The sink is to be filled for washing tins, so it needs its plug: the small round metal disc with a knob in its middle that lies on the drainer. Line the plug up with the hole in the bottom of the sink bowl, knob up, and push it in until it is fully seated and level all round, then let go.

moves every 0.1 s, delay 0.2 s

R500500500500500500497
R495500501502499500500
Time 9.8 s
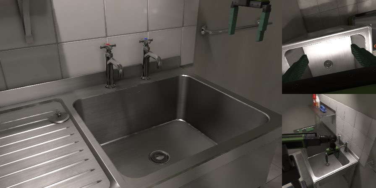C527 R593556473500600500551500414110e596489448

R488500502505496501493
R476499504509492501500
R464497505513488502493
R455496505515486502500
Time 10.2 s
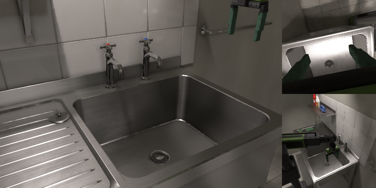C527 R590556474500600503553503415100e595489447

R450494504516484503492
R447492502516483503500
R445490500516483503492
R443489498515482503500
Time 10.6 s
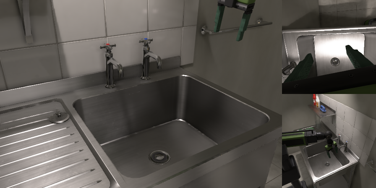C527 R575555475495598520566518427085e586489439

R440489495514482503490
R438488492513481502500
R436488489513480502491
R435489485512480501500
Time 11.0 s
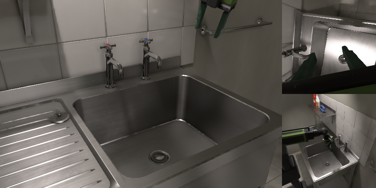C527 R556551475487593535579531447067e575489429

R434489482510480501491
R434490479509480501500
R435491477508480500492
R436493474507480499500
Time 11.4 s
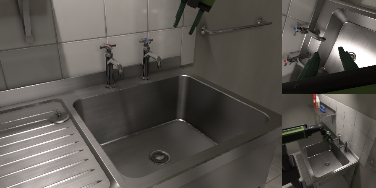C527 R536548470478588542588537468049e562489420

R437494472507480499500
R438495470506480499500
R439495468505481499500
R440497465505481498500
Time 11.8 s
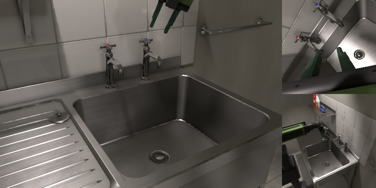C527 R511545461468584544593537497041e549489412

R441497463505481498500
R443498461504481498500
R445499459504481498500
R450499461503483498500
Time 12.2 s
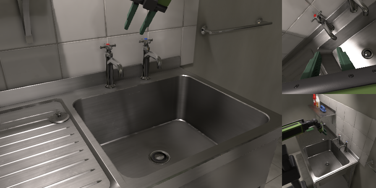C527 R490544449461582541592534520041e536489404

R457500464503485498500
R466500471502488498500
R475500478502491499500
R485500486501494499500
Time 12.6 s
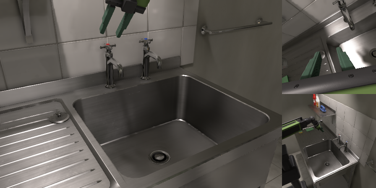C527 R474544436456582536587530539041e524489397

hold
R498500498
hold
hold
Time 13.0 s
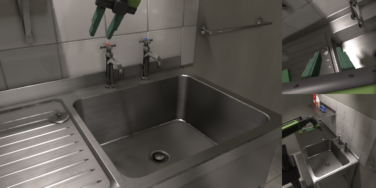C527 R469544431454582535585528545041e519489393

hold
R499503500e501503500
R499508500e501509500
R500515500e501516500
R500522499e500521500
R500528500e499526501
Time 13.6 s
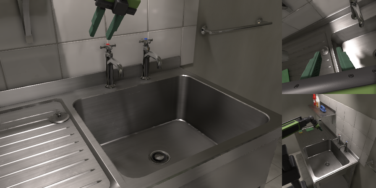C527 R468545431454582534585528545041e519490393

R500534500e497528503
R500534500e497528503
R500533500e498528502
R500531500501500502500e500528501
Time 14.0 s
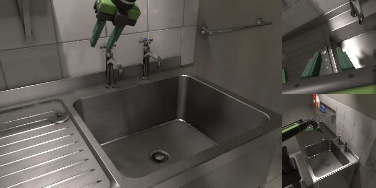C527 R468553431455582534585528545041e519498394

R500532500e499528501
R499532500e499528501
R499532500e499528500
R500532499e499528501
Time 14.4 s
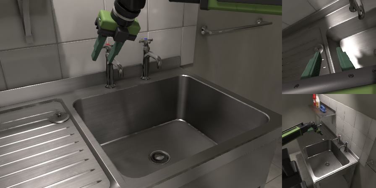C527 R468564431455583533585528545041e519508394

R500531499e500528500
R500532500e500528500
R500532500e499528501
R500532500e499528501
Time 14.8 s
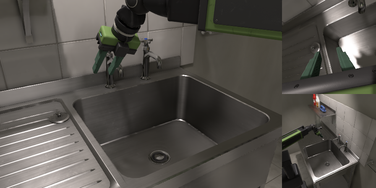C527 R468574431455583533585528545041e519518394

R500531500e500528500
R500531500e499528500
R500529500e501528500
R500525500e503528498
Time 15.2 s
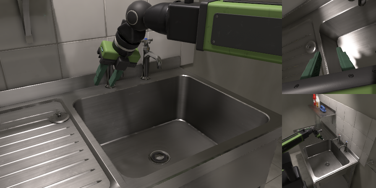C527 R468584431455583533585528545041e519528394

R500518500e502521498
R500510500e501511499
hold
hold
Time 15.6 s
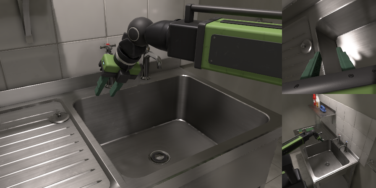C527 R468592431454582534585529545041e519537393

hold
R489503499499499498500
R477506499497498496500
R459510500495496493500
R448513500494495491500
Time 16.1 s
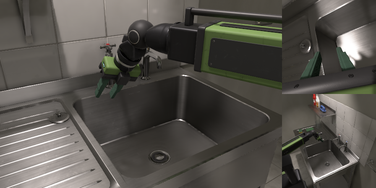C527 R468593431454582534585529545041e519538394

R441515500493495489500
R439516499491495487500
R441517500490496485500
R446516500489496483500
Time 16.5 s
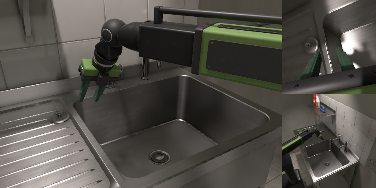C527 R452597431461588526585523548041e499538400

R458514500489497482500
R470511500489498482500
R484508499490499483500
R493505500491499486500
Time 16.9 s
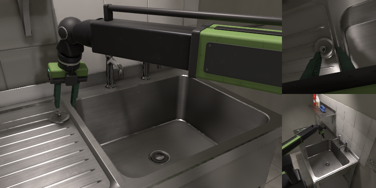C527 R433603431478597514586513549041e469538409

R499502500493500489500
R500501500495500492500
hold
hold
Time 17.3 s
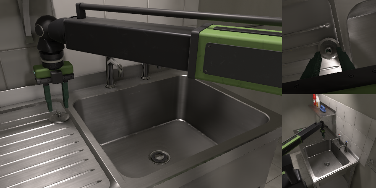C527 R429605431494600504587503550041e454538417

hold
hold
R500504500e500505501
R500510500e500510501
R500515500e500515501
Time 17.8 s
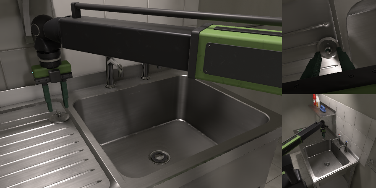C527 R429605431500600500587500549041e451538418

R500513500e499513501
hold
hold
R500499500
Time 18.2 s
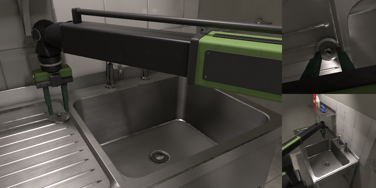C527 R429609431500600500587500549041e451542418

hold
hold
R500500500500500500472
hold
